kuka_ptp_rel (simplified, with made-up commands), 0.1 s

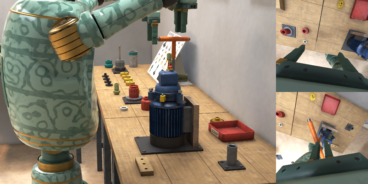R joints 122 -2 -86 67 -114 128 -9, 462 56 413, 0 0 -100, 58 -82 0, 15. L joints 142 64 -119 114 150 -115 83, 408 324 344, 0 0 -100, -2 -100 0, 110. Torso joints 322. Base. Camera 57 -1556 582, 15 96 -23, 99 -15 -1

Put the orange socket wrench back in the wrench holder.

R: PTP_REL {A1 -0.50, A2 1.39, A3 1.05, A4 3.44, A5 -0.04, A6 -0.57, A7 2.55}
R: GRIP(55.1)
L: PTP_REL {A1 -0.03, A2 -0.14, A3 0.01, A4 -0.03, A5 0.01, A6 0.05, A7 0.05}
